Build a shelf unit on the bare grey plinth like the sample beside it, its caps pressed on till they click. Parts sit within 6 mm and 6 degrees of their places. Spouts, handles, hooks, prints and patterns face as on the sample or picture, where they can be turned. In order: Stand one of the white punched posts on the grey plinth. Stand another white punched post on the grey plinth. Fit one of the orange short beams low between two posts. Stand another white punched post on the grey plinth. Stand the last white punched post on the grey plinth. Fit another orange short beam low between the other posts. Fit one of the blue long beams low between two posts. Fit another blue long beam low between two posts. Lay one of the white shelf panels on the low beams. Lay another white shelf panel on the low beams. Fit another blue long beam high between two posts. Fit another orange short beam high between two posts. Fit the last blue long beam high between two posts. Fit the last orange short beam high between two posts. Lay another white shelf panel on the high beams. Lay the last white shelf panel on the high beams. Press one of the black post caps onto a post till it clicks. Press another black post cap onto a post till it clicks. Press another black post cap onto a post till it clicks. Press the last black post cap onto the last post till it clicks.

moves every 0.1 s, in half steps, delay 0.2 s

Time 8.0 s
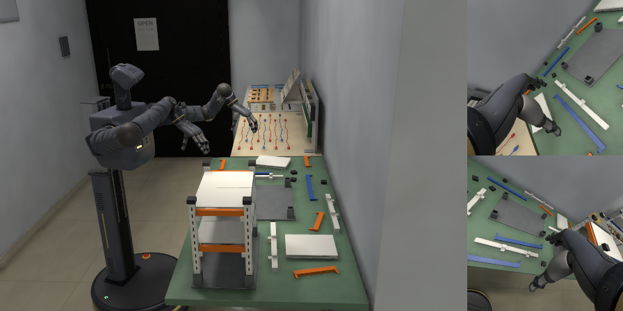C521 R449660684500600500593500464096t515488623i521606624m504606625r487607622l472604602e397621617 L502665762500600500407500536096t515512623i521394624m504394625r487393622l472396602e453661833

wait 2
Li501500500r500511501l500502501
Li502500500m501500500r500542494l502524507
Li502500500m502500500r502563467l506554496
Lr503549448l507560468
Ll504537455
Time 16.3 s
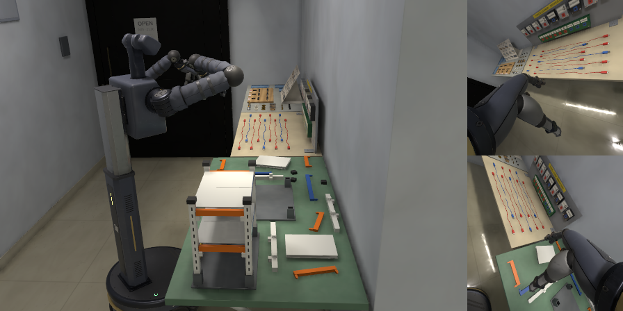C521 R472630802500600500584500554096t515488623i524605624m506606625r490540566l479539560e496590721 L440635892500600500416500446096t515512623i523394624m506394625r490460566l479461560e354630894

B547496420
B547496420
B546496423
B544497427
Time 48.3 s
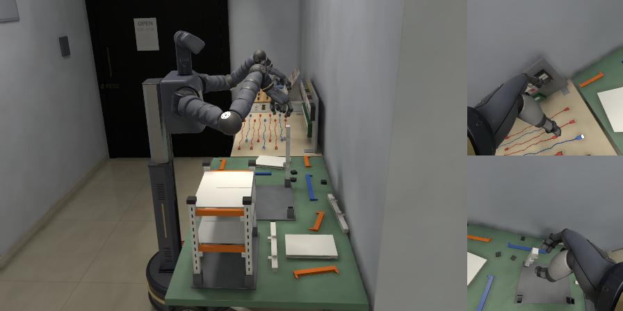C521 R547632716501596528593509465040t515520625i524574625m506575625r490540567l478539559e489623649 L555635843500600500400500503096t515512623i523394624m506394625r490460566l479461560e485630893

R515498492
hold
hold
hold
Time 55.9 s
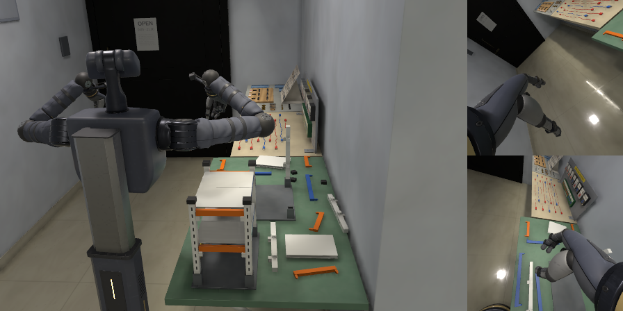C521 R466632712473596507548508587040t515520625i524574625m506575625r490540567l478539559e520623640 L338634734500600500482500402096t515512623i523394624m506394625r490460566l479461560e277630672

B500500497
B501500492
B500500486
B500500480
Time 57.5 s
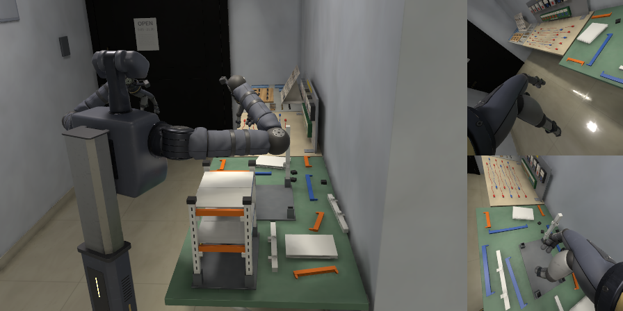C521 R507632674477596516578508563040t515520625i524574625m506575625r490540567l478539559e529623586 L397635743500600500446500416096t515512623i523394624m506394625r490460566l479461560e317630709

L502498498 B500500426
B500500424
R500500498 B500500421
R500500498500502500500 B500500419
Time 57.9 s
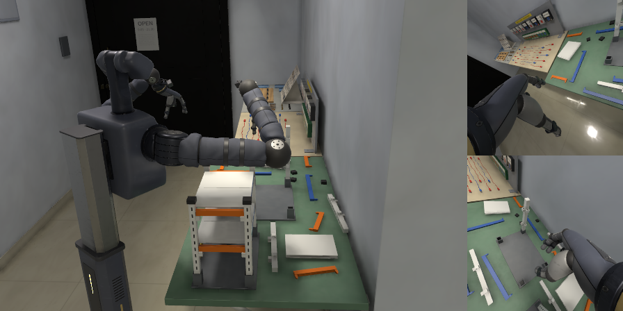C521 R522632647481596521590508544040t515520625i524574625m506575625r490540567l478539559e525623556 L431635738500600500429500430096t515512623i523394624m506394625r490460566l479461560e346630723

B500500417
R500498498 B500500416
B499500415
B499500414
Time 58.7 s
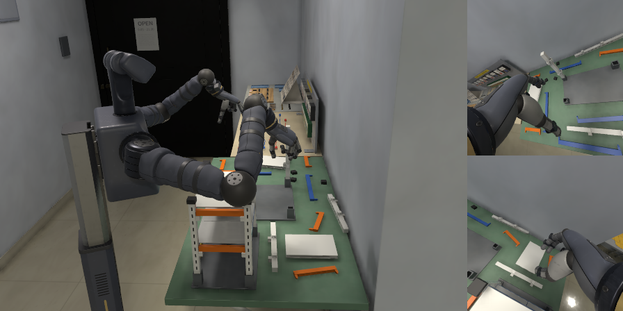C521 R533632575494596528599508494040t515520625i524574625m506575625r490540567l478539559e490623494 L497635700500600500404500474096t515512623i523394624m506394625r490460566l479461560e416630728

B500500414
B500500415
B500500417
B500500419
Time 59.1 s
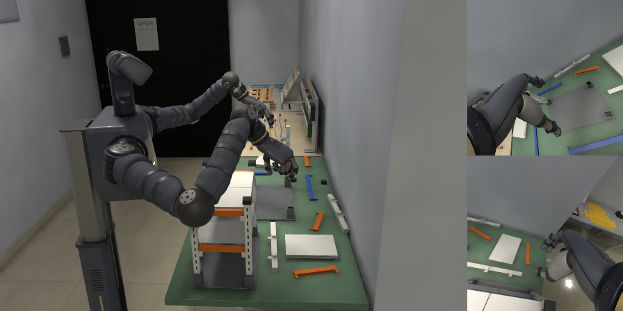C521 R524632539501596528594508468040t515520625i524574625m506575625r490540567l478539559e462623472 L522635669500600500400500499096t515512623i523394624m506394625r490460566l479461560e450630717

B500500421
B500500423
B500500426
B500500429
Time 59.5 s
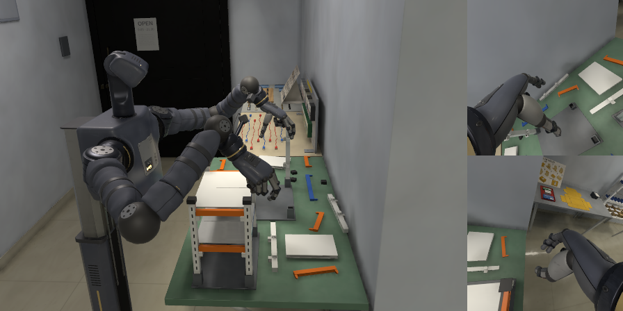C521 R508632508508596527584508447040t515520625i524574625m506575625r490540567l478539559e432623458 L537635635500600500403500523096t515512623i523394624m506394625r490460566l479461560e478630699

B500500433
R500500502 B500500436
L500500502 B500500440
B500500443
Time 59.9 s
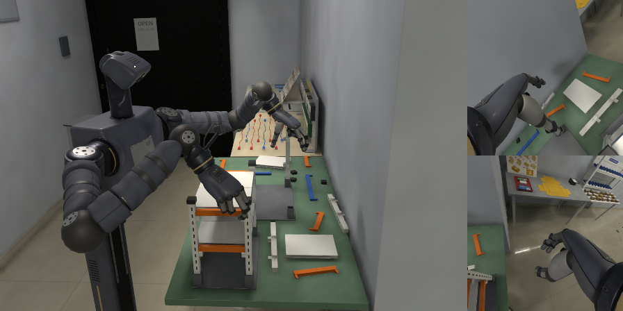C521 R486632484514596525570508429040t515520625i524574625m506575625r490540567l478539559e404623453 L543635600500600500411500545096t515512623i523394624m506394625r490460566l479461560e499630678

B500500448
B500500452
B500500457
L500500502 B500500461
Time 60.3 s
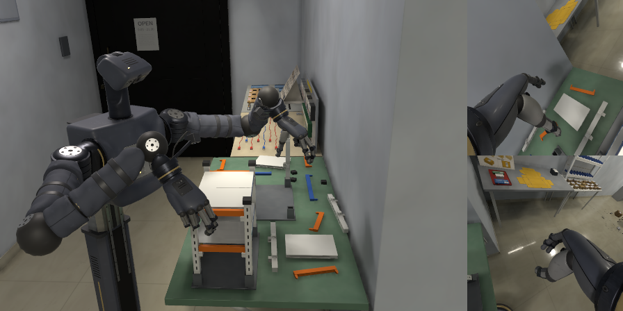C521 R470632472517596522559508420040t515520625i524574625m506575625r490540567l478539559e382623452 L543635579500600500418500557096t515512623i523394624m506394625r490460566l479461560e511630660

R500500502 B500500466
L500500502 B500500471
R502500502500498500500 B500500476
L500500502 B500500481
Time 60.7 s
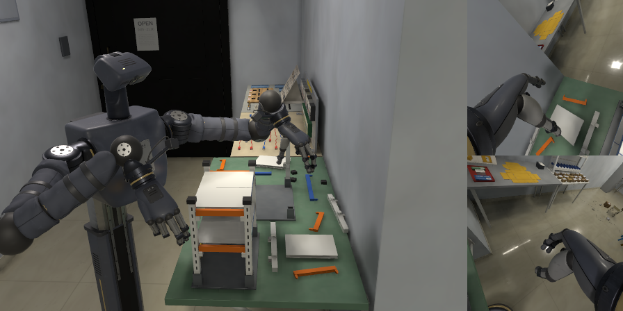C521 R456632463520596520550508414040t515520625i524574625m506575625r490540567l478539559e367623454 L541635562500600500425500566096t515512623i523394624m506394625r490460566l479461560e518630647

B500500486
L501500504 B500500491
R500498502
hold
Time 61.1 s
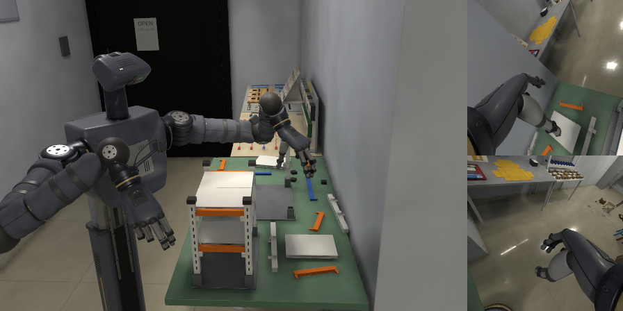C521 R452632461520596520547508412040t515520625i524574625m506575625r490540567l478539559e361623455 L540635557500600500427500568096t515512623i523394624m506394625r490460566l479461560e520630641

hold
hold
hold
L500510500t500496501i500507501m500504500
L502520502502502500500t500488501i500515501m500512500
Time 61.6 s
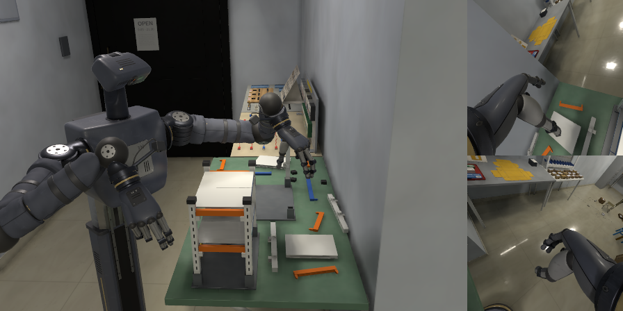C521 R452632461520596520547508412040t515520625i524574625m506575625r490540567l478539559e361623455 L540635557500600500427500568096t515512623i523394624m506394625r490460566l479461560e520630642

L502522502506510499500i501514501m500512500
L502522502512516498500t500487500i501511500m500512500
L502528502516522497500t500488500i500511500m500512500
L500536502518528497500t500487500i500511500m500512500
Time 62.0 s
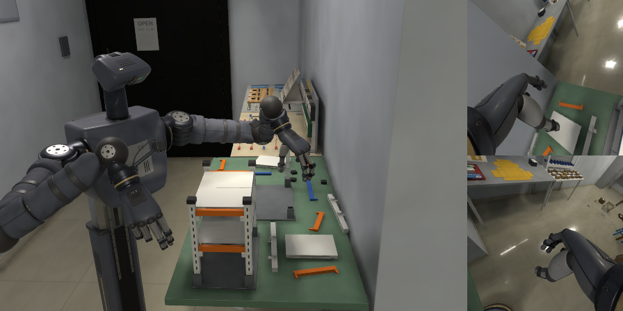C521 R452632461520596520547508412040t515520625i524574625m506575625r490540567l478539559e361623455 L540639558501600503431498572078t515501624i524410626m506406625r490460566l479461560e520631642

L501542504518532497500t500487500i500511500m500512500
L503546506518532497500t500490500i500505500m500510500
L504550510518532499500t500497500i500504500m500505500
L502552510516532499500t500498500m500503500
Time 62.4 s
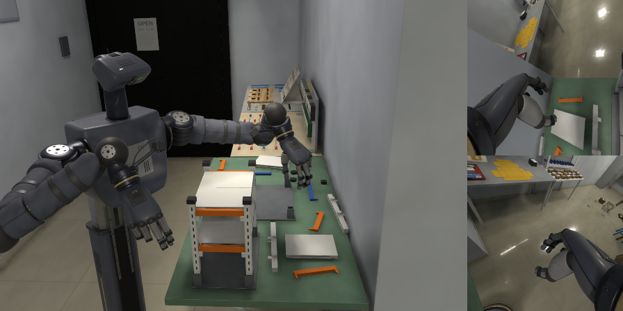C521 R452632461520596520547508412040t515520625i524574625m506575625r490540567l478539559e361623455 L541647559505599516447489584048t515485624i524423626m506421625r490460566l479461560e520633643

L502550510516534499500t500497499i500504499m500503499
L502550512516534499500t501484497i499509498m500509498r500500498l500500498
L500548514514534500500t500499500i500499500m501500500r499500500l501500500
L499548516514534502500r500500501l500500501
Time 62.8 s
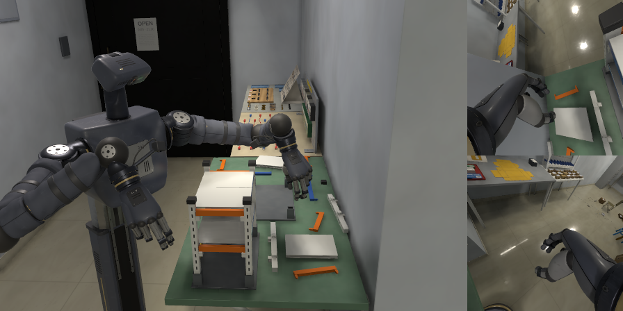C521 R452632461520596520547508412040t515520625i524574625m506575625r490540567l478539559e361623455 L542659561512595528472476593033t516477623i524429625m506428624r490460565l479461559e519635644

L499544516512534502500r500500501l500500501
L497542517512534502500
L497540519511534502500
L497538521511534504500
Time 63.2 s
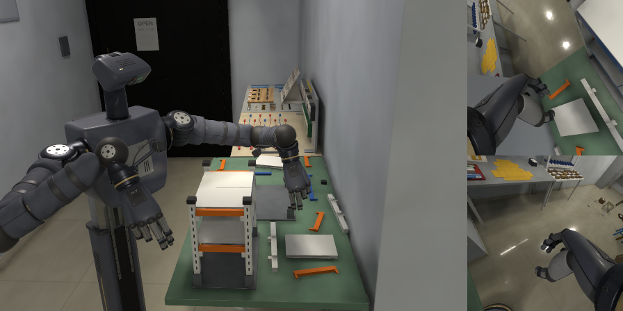C521 R452632461520596520547508412040t515520625i524574625m506575625r490540567l478539559e361623455 L541669565519592533497467594039t515480624i524426625m507426625r490460566l479461560e518637646

L498536523511534506500
L496534525509536507500
L494534527507536507500
L494534527507536507500
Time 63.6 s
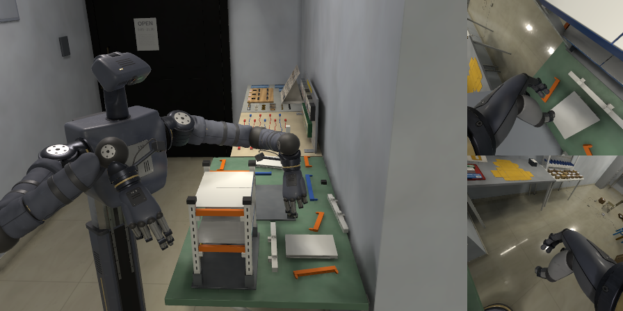C521 R452632461520596520547508412040t515520625i524574625m506575625r490540567l478539559e361623455 L541677570524591535523460589039t515480624i524426625m507426625r490460566l479461560e517638648

L494534525508536509500
L494532525506534509500
L494530525504534510500
L492530526502536510500
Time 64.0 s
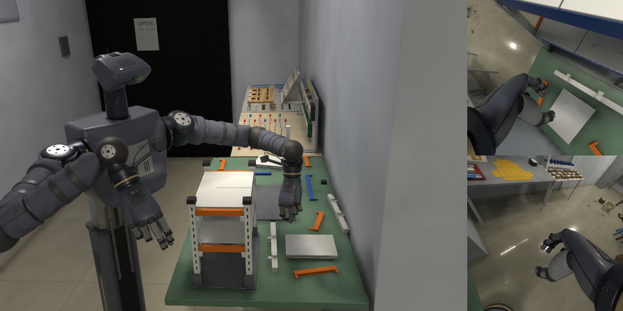C521 R452632461520596520547508412040t515520625i524574625m506575625r490540567l478539559e361623455 L540684576527591532548458577039t515480624i524426625m507426625r490460566l479461560e515639650

L490532524502536512500
L489532522502534512500
L489532522500534512500
L489532522500534514500
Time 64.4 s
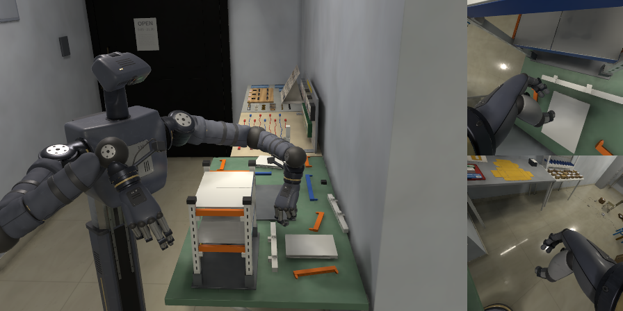C521 R452632461520596520547508412040t515520625i524574625m506575625r490540567l478539559e361623455 L538690580528592527567461563039t515480624i524426625m507426625r490460566l479461560e514640652

L487532522498534514500
L487530520496534515500
L485530521496534515500
L485530521497532517500
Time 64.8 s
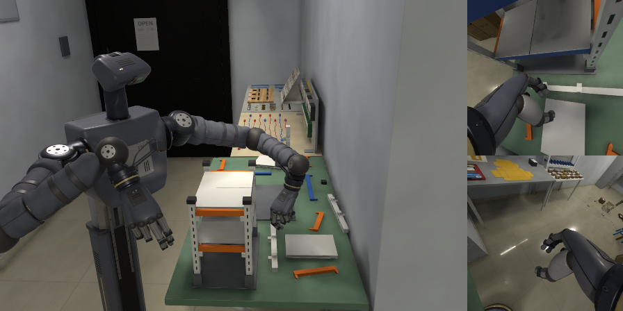C521 R452632461520596520547508412040t515520625i524574625m506575625r490540567l478539559e361623455 L536697585524595519585470544039t515480624i524426625m507426625r490460566l479461560e513641653

L487532518495532517500
L489530518495532517500
L488528516493532517500
L488526516493530517500e501508492
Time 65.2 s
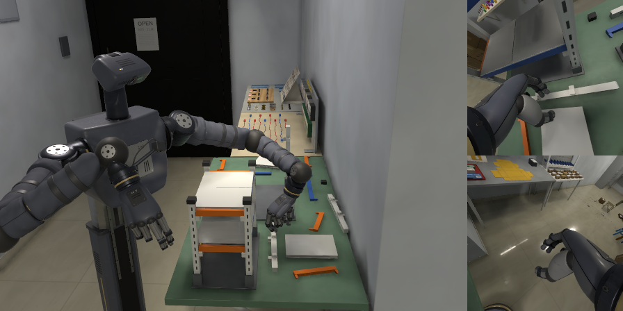C521 R452632461520596520547508412040t515520625i524574625m506575625r490540567l478539559e361623455 L532705589514598509597484519039t515480624i524426625m507426625r490460566l479461560e513644653

L488524512493528517500e502506489
L489520510492526515500
L487524506494518511500
L485528506497510507500
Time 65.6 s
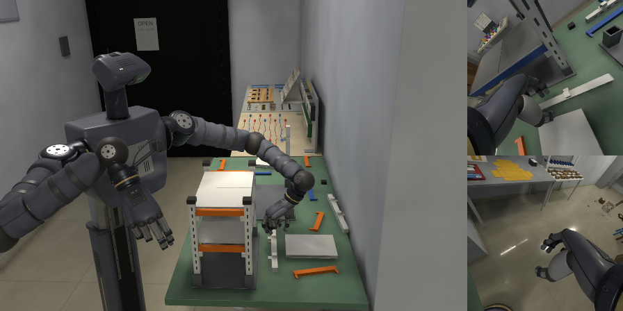C521 R452632461520596520547508412040t515520625i524574625m506575625r490540567l478539559e361623455 L529710591503600502600497498039t515480624i524426625m507426625r490460566l479461560e513646651

L488524504
L496516503
L500510500
L500504500
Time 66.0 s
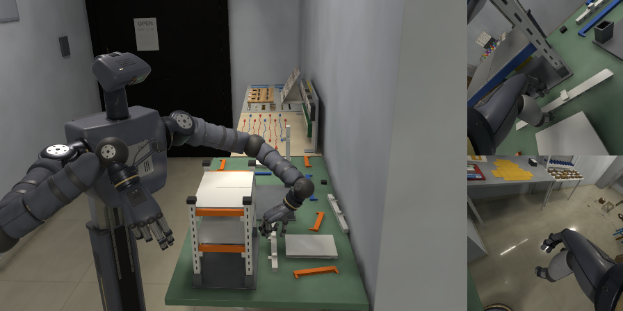C521 R452632461520596520547508412040t515520625i524574625m506575625r490540567l478539559e361623455 L527715592500600500600500494039t515480624i524426625m507426625r490460566l479461560e512648650

hold
hold
L498506500
L498514498
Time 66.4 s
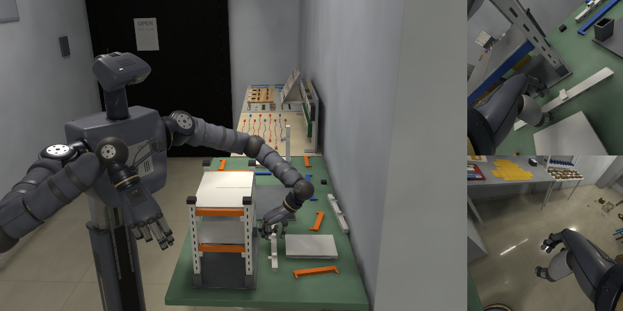C521 R452632461520596520547508412040t515520625i524574625m506575625r490540567l478539559e361623455 L527716592500600500600500494039t515480624i524426625m507426625r490460566l479461560e512648650

L497524496
L499530496498500500500
L500530498
L500524500
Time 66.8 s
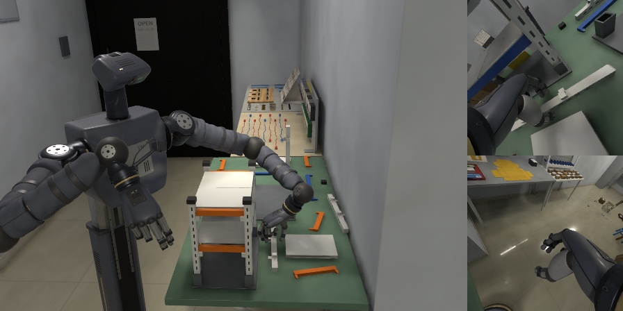C521 R452632461520596520547508412040t515520625i524574625m506575625r490540567l478539559e361623455 L526721592500600499600500494039t515480624i524426625m507426625r490460566l479461560e511650649

L500516502
L500510500
hold
hold
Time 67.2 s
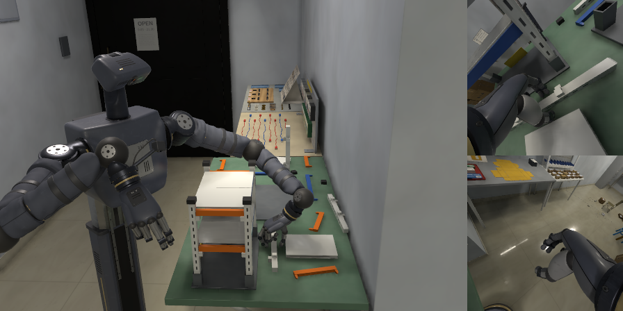C521 R452632461520596520547508412040t515520625i524574625m506575625r490540567l478539559e361623455 L527724592500600499600500494039t515480624i524426625m507426625r490460566l479461560e511652648

hold
Lt500492500i500509500m500508500
Lt500488500i500512500m500512500
Lt500489500i500513500m500512500
Lt500492500i500506500m499505500
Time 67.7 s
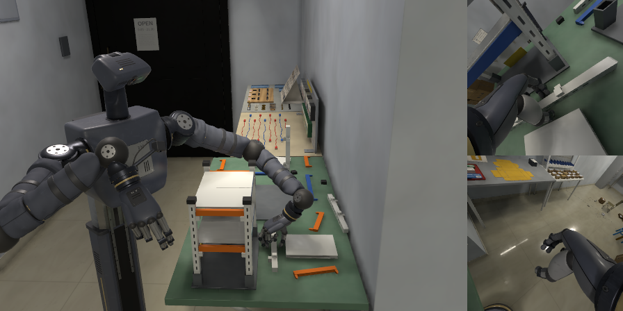C521 R452632461520596520547508412040t515520625i524574625m506575625r490540567l478539559e361623455 L527725592500600499600500494021t515471624i524435626m507435625r490460566l479461560e511652648

Lt500502500i500501500m499500500
Lt500495498i499503498m500502498r500500499l500500499
Lt501489496i499506497m500506497r500500497l501500497
Lt502484495i499508497m500508497
Lr500500497l501499497
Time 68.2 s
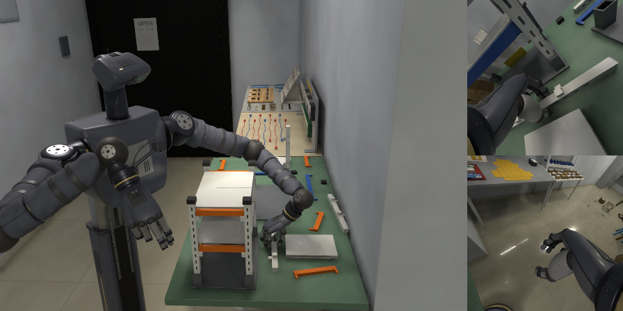C521 R452632461520596520547508412040t515520625i524574625m506575625r490540567l478539559e361623455 L527725592500600499600500494016t515469624i524438625m506438624r490460565l479461558e511652648

Li498508498r500500497
Lr500500497l500500498
Lr500500497l500500498
Lr500500497l500500498
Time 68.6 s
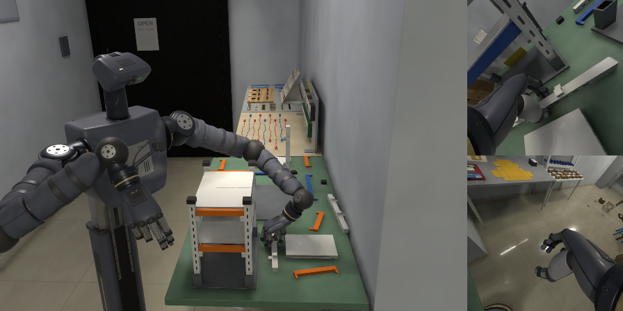C521 R452632461520596520547508412040t515520625i524574625m506575625r490540567l478539559e361623455 L527725592500600499600500494015t515469624i523439625m507439625r490460561l479460555e511652648

hold
L498496500r500499498l500499498
L500490500
L500484500
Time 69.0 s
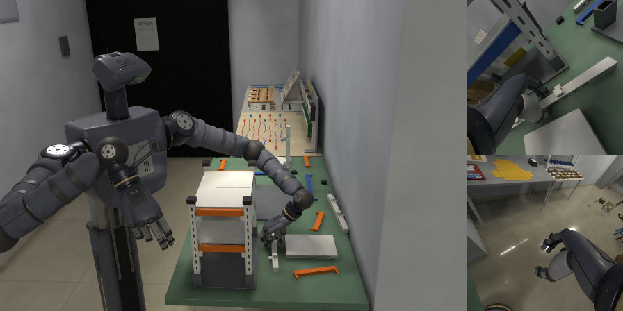C521 R452632461520596520547508412040t515520625i524574625m506575625r490540567l478539559e361623455 L526724592500600499600500494015t515469624i523439625m507439625r490459558l479460552e511652648

L504474499r499499499l500499499
L508458499
L515440494
L524424484502498500500r500499499
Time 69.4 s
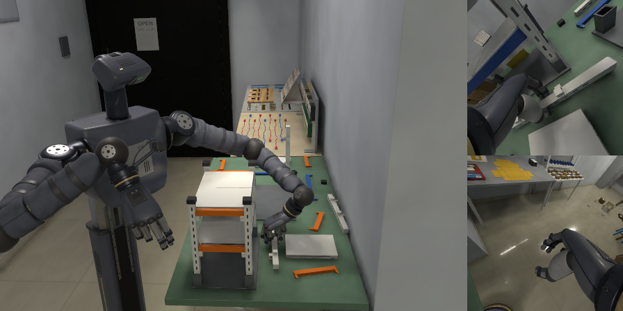C521 R452632461520596520547508412040t515520625i524574625m506575625r490540567l478539559e361623455 L528717591500600499600500494015t515469624i523439625m507439625r490458557l478458551e512650649

L531414477505496495500
L534408472508492489500
L532412473511488482500
L526424476515486479500e519468479
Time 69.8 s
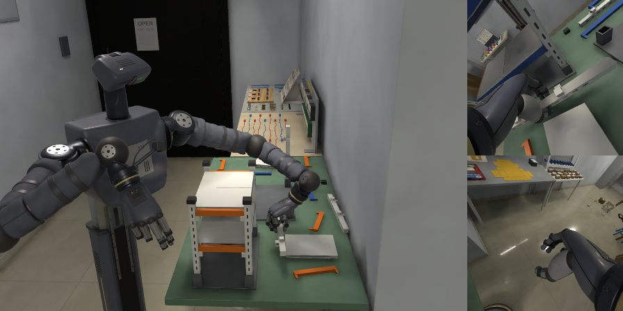C521 R452632461520596520547508412040t515520625i524574625m506575625r490540567l478539559e361623455 L534701587504600503600496497015t515469624i523439625m507439625r490458556l478458551e515645646

L523436478517486477500e519460481
L520444483516486475500e518460483
L516454485516486471500e513464490
L514462488515486469500e510472488
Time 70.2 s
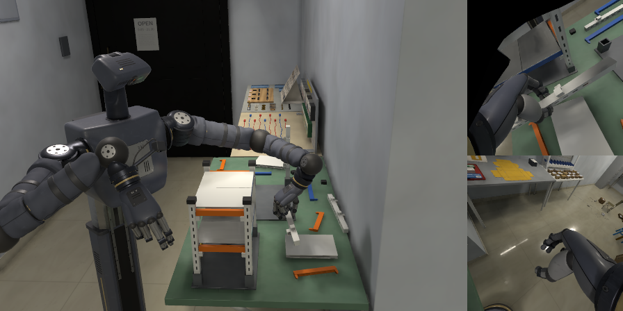C521 R452632461520596520547508412040t515520625i524574625m506575625r490540567l478539559e361623455 L540685583522596517597476507015t515469624i523438625m507439625r490458556l478458551e519637642

L514466488515490469500e510476484
L518468487513494468500e510472484
L524472486511496468500e509478480
L528476485509498470500e507484481
